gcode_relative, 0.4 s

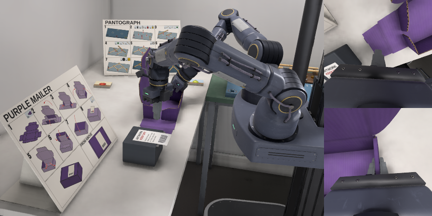R 467 -267 23, 63 -4 -78, -6 -100 0, 10. L 462 49 73, 1 -2 -100, -60 -80 1, 0. Base. Camera 332 1276 677, 8 -90 -42, -99 -11 4

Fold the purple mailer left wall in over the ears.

T1 G91 G1 X0.0 Y0.0 Z0.0 A0.0 B0.0 C0.0 S9.1
T2 G91 G1 X8.8 Y25.8 Z-10.7 A0.9 B0.3 C16.5 S0.0
